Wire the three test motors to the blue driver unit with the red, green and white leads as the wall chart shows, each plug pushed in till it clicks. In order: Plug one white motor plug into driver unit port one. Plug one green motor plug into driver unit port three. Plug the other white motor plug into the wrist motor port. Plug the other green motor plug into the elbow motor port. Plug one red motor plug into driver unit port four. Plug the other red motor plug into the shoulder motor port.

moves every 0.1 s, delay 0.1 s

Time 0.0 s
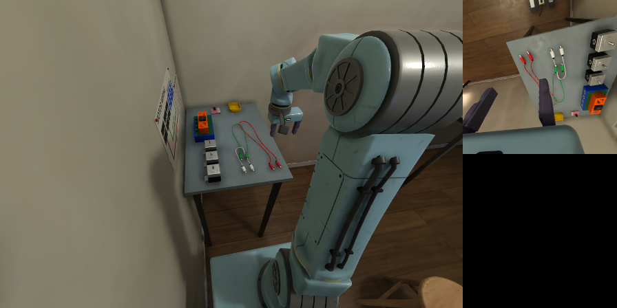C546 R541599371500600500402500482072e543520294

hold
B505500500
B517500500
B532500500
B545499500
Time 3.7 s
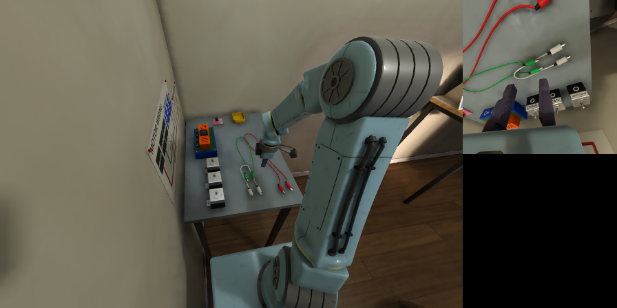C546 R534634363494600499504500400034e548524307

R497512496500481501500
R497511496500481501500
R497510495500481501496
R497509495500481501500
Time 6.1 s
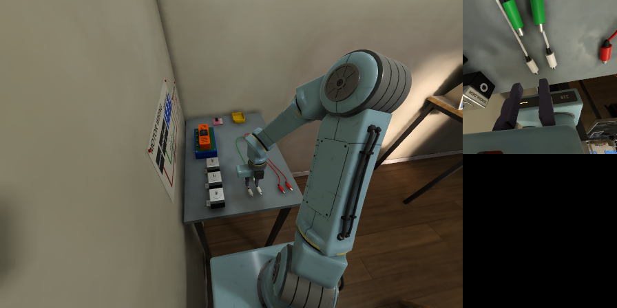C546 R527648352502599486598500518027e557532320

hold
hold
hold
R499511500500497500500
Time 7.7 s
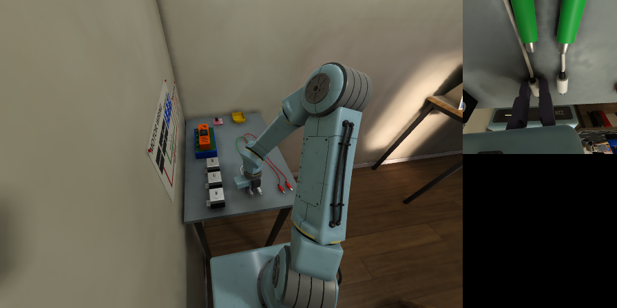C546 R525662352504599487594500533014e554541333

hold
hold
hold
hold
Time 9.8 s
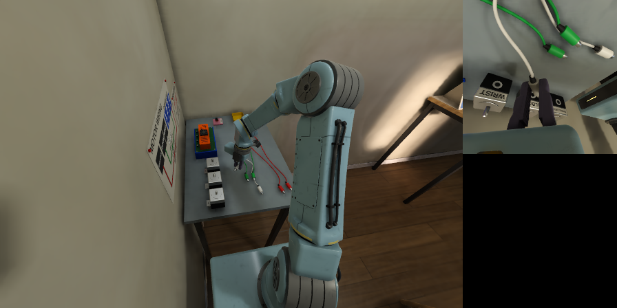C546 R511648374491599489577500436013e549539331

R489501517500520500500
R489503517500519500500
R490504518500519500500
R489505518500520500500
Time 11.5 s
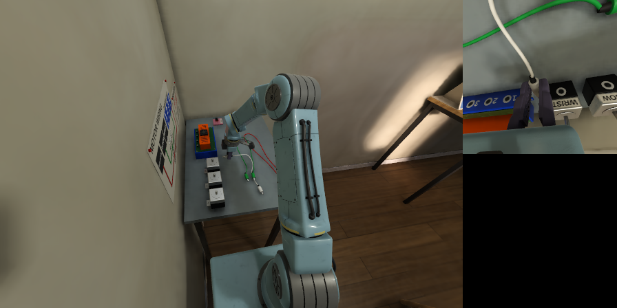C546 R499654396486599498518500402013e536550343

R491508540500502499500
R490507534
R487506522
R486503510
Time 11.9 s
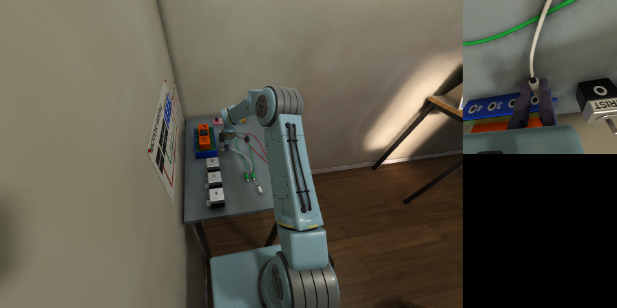C546 R495657409487599498516500401013e532559350

R488501503
R490501499
R490500498500500499500
R490500498
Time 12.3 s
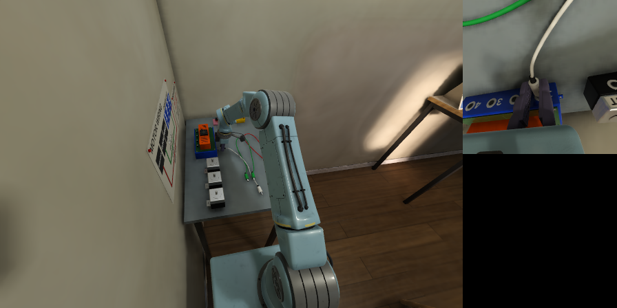C546 R490658411488599498516500401013e528562351

R488500497
R489500497500500501500
hold
R493500498
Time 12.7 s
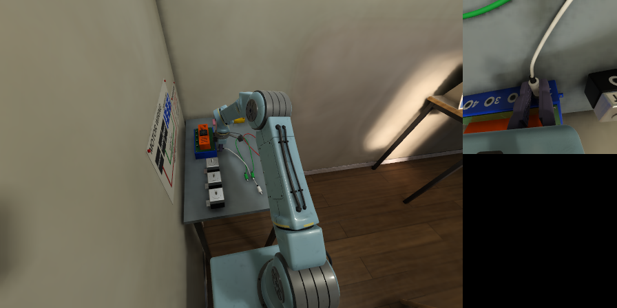C546 R488658410489599499515500401013e526562351

R500500500
R502500500
hold
hold
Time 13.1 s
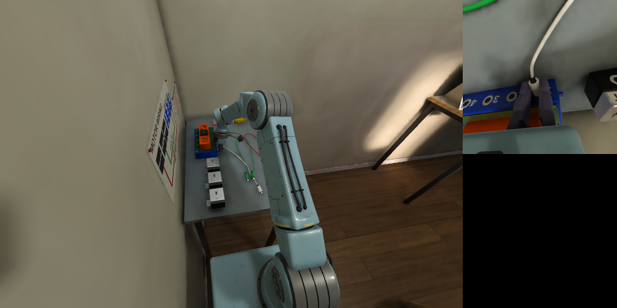C546 R488658410488599498516500401013e527562351

R502500499500500500513
hold
R501499500
hold
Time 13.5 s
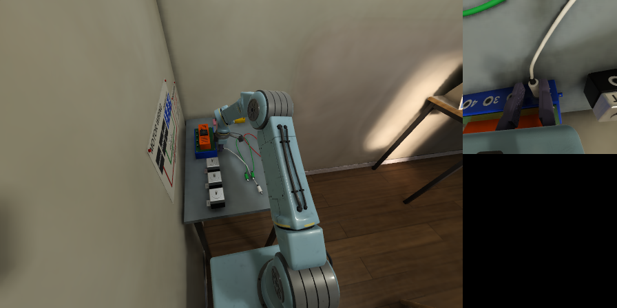C546 R489658410488599498516500401026e527562351

R500493498500496500500
R502480495500490500500
R507475490500485500500
R512482484500483500500
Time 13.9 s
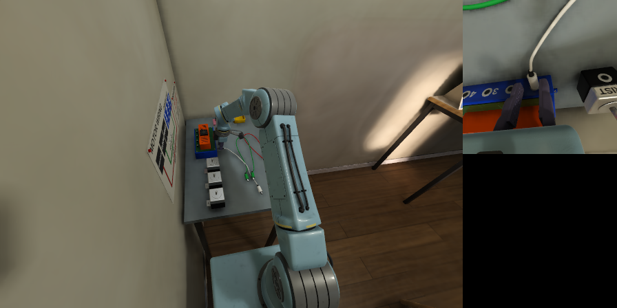C546 R489652409488599497525500403026e529560350

R517492481500482500500
R519496478500481500500
R520498477500482500500
R520500477499482500500
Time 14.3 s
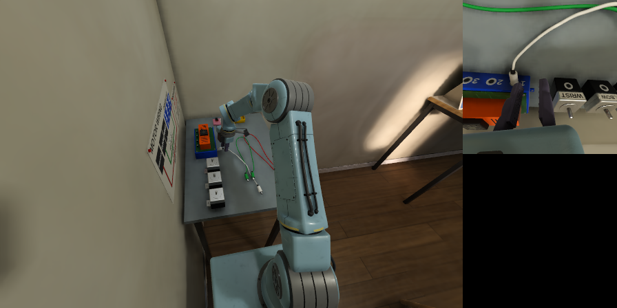C546 R497649400489599494551500414026e535553345

R520500477499482500500
R521500477500482500500
R520499477500482500500
R520499478499482500500
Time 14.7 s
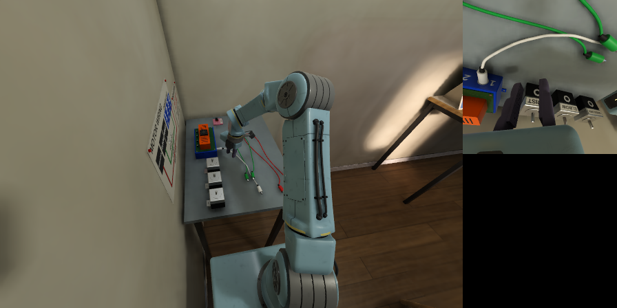C546 R506649390491599491572500430026e543547341

R520500477499482500500
R520500477500482500500
R520499477500482500500
R521499477499482500500
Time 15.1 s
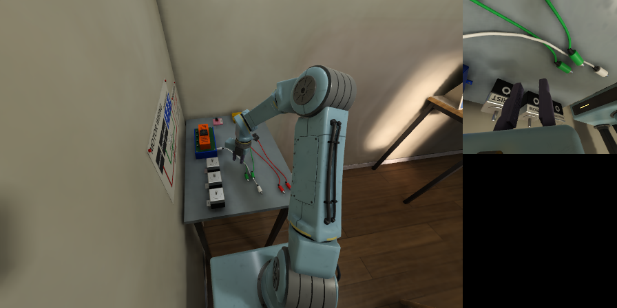C546 R515648379495599489590500456026e551542335

R521500477499482500500
R520501477500482500500e510490487
R521502477500482500500e509491487
R520503477499482500500
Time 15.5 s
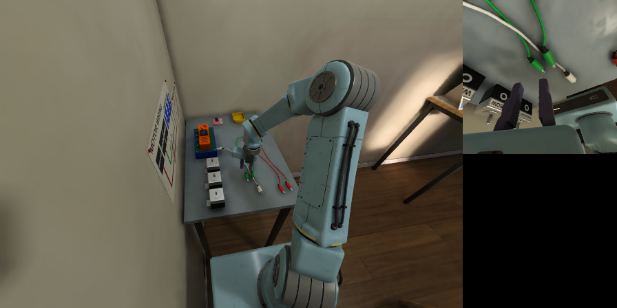C546 R523649370497599487598500479026e555539330

R520504477499482500500
R521505477500482500500
R520507478500483500500
R519508480500485500500e515499494
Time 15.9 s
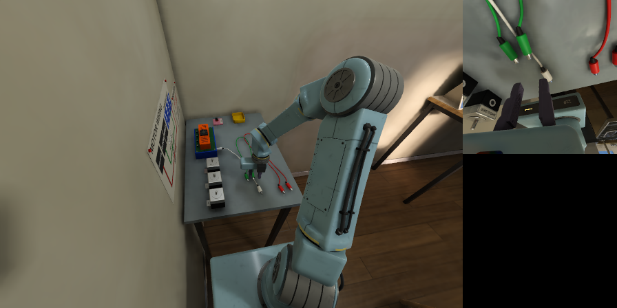C546 R532650360501599487600500506026e560536325

R513506485499489500500e515501497
Re508501499
R501501499500499500500
R500500500
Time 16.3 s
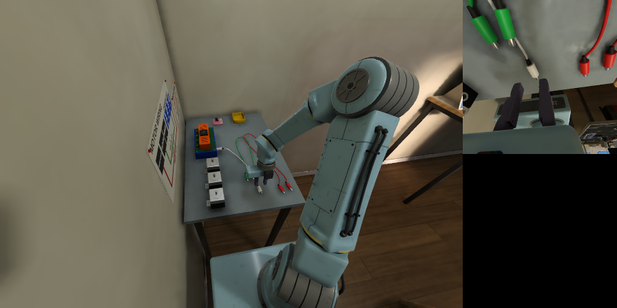C546 R537653355502599486598500519026e565536324

hold
R499506501500497500500
R498518502500491500500
R497524501500490500500
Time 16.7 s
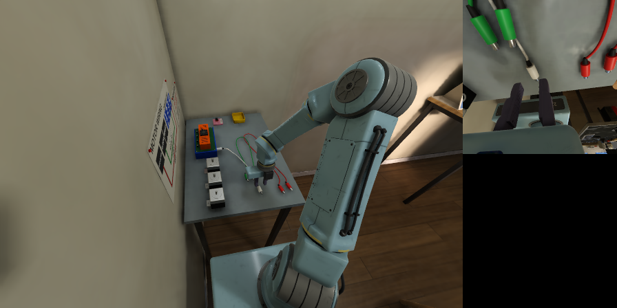C546 R536654355503599487597500522026e565536325

R498522500
R499514500500499500493
R498506500
hold
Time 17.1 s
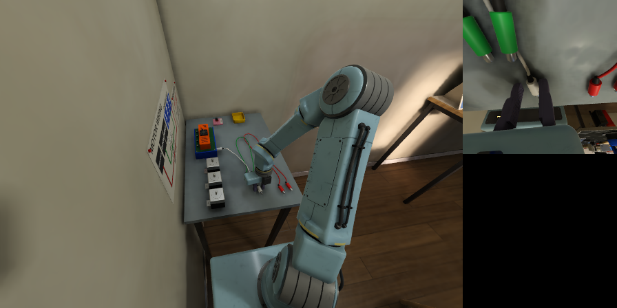C546 R536662355504599487596500529024e564542332

hold
R500500500500500500481
hold
hold
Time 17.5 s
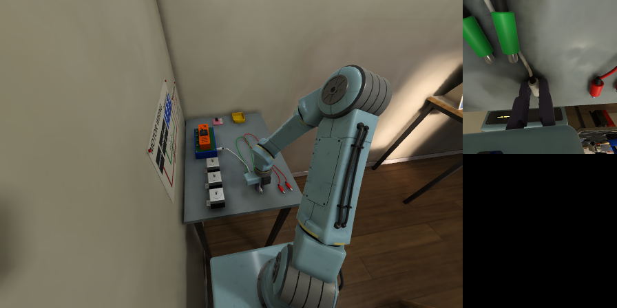C546 R535663355504599487596500529014e563542332

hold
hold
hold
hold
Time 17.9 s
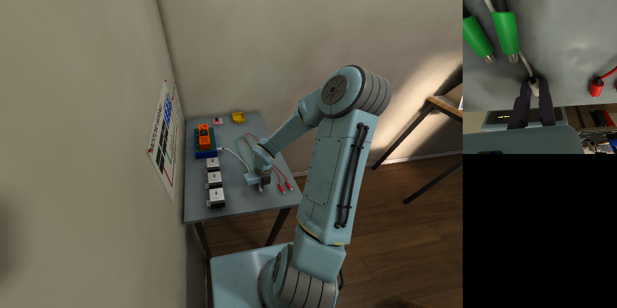C546 R535663355504599487596500529013e563542332

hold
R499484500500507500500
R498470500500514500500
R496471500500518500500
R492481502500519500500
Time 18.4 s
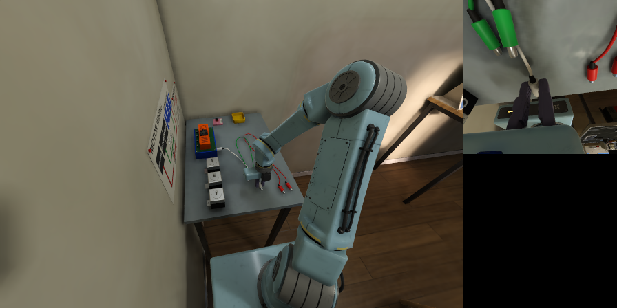C546 R535654356502599487599500516014e564538327

R489489503499519500500
R488493503500519500500
R488495504500519500500
R487496503500519500500
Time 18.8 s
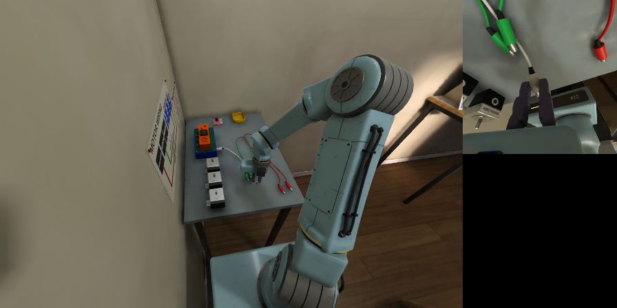C546 R530650357498599486599500487014e562535323

R487497503500519500500
R487497504500519500500
R487497504500519500500
R487498504500519500500
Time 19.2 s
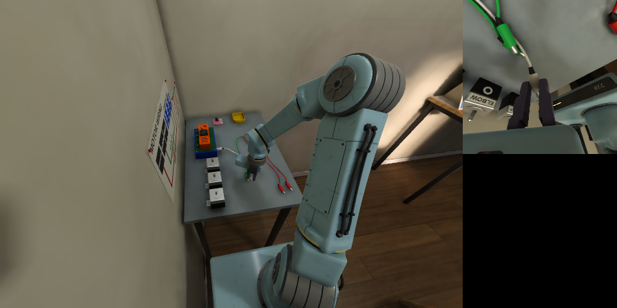C546 R524648358494599487591500460013e558534323

R487500503500519500500
R487501503500519500500
R487501504500519500500
R487502504500519500500
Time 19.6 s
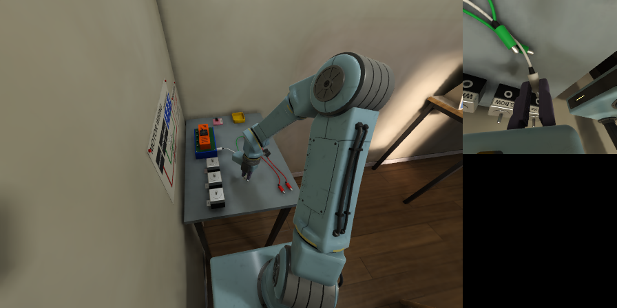C546 R519648360491599489576500435013e554534324

R487503504500519500500
R487504504500519500500
R487505504500519500500
R488505503501519500500
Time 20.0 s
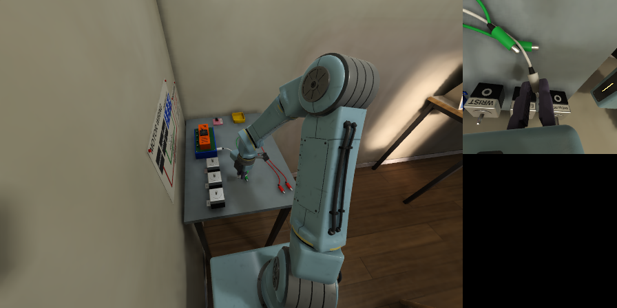C546 R513650361488599492554500416013e549534325

R488505503500519500500
R487506504500519500500
R488507504500517500500
R490505503500514500500
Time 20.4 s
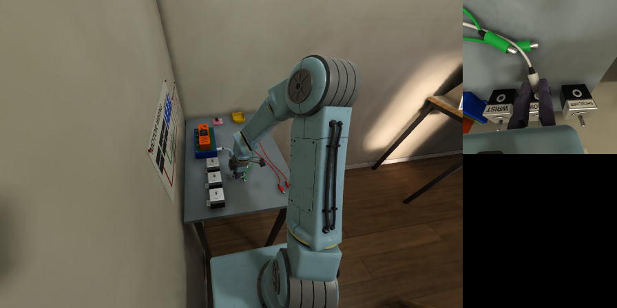C546 R507653363487599496525500403013e542535327

R494503502500509500500
hold
hold
hold
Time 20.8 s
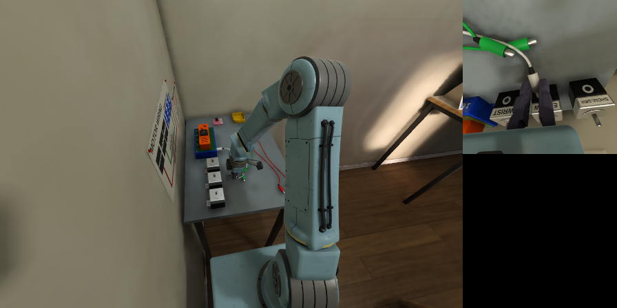C546 R505654364487599498517500402013e540536327

hold
hold
hold
hold
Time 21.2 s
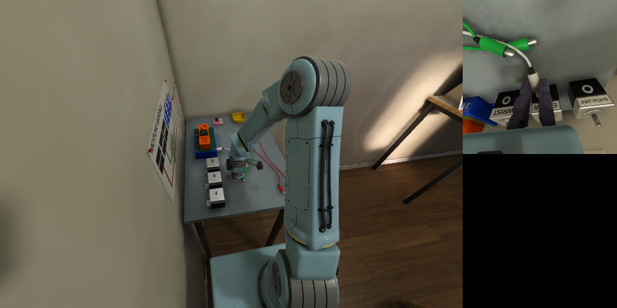C546 R505654364487599497518500402013e540536327

hold
hold
hold
R501501507501497497500
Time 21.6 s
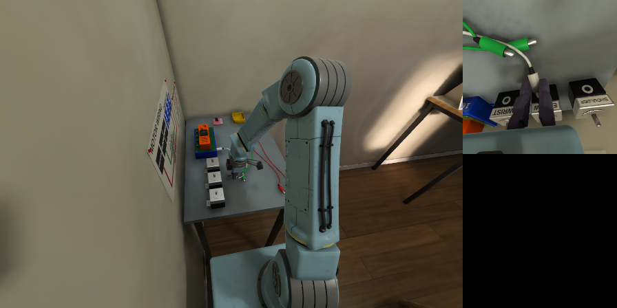C546 R505654364487599497518500402013e540536327

R502501515502494493500
R502502521502491490500
R502502523503490488500
R502502525504490488500
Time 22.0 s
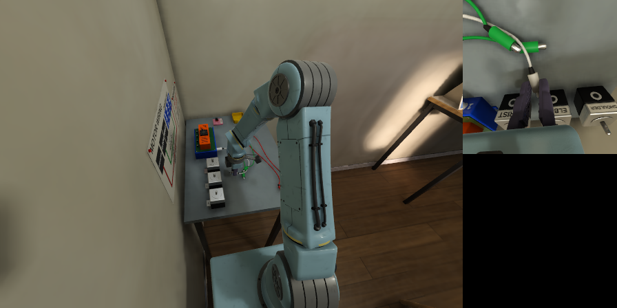C546 R506654370498600499528500404013e535537329

R502501525505490488500
R502501522504491490500
R501501516503493492500
R501501509502496495500
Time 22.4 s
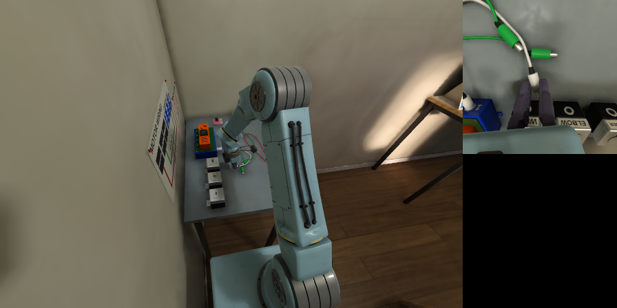C546 R507655380513599506540500409013e526541331

hold
hold
hold
hold
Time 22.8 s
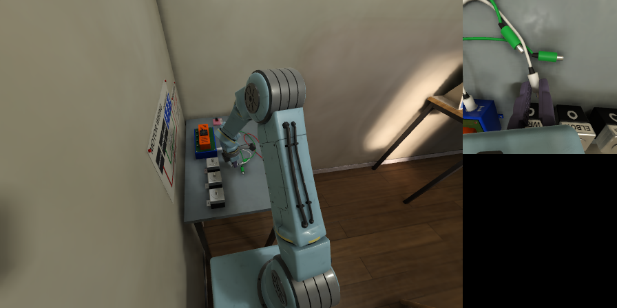C546 R507655382516598507543500410013e523542332

hold
hold
R500500499
hold
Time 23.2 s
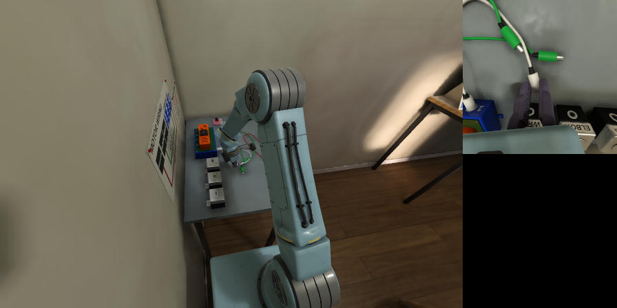C546 R507655382516598507543500410013e524542332

hold
hold
R500504500500502500500
R500507500501504500500
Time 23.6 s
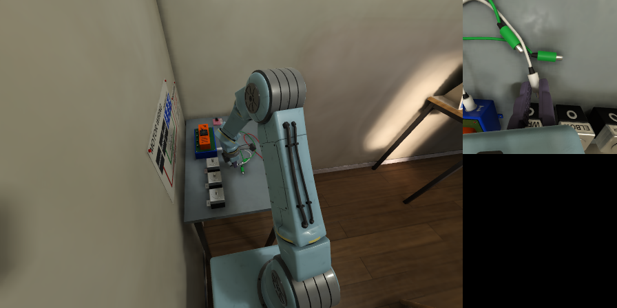C546 R507655382516598507542500409013e524541332

R500509501501505499500
R500509500500506499500
R500509501500506499500
R500508501500505500512
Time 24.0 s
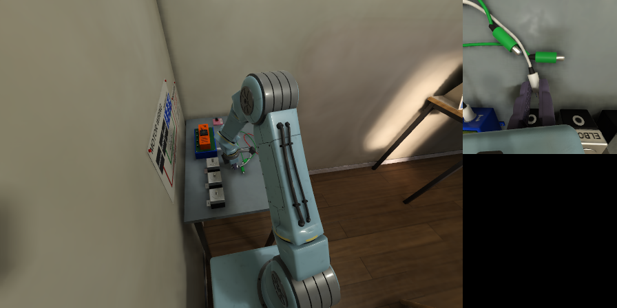C546 R507659382518598506535500406013e521544334

hold
R501502500500501500500
hold
R499498499
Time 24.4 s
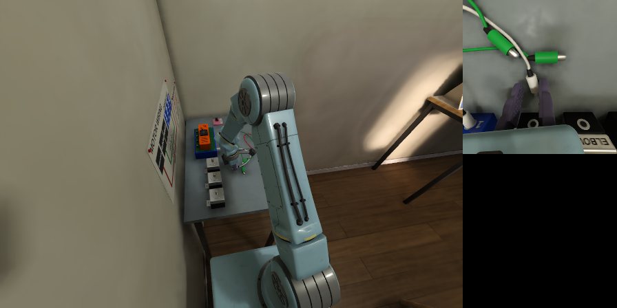C546 R507661382518598506531500405025e520545335

R499489498499499504500
R501481498497498508500
R508482504496494510500
R513489511496489511500
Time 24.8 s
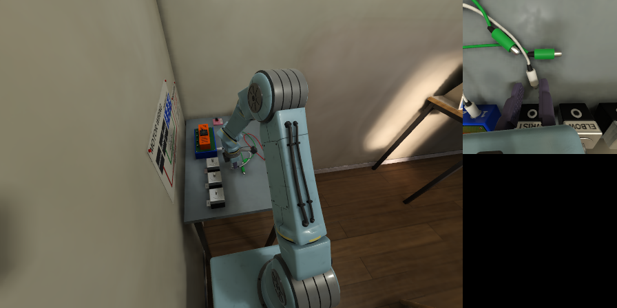C546 R508655381511599504534500406025e525542333

R517494515496485510500
R520497516496484508500
R519499516496484507500
R519499515495484507500
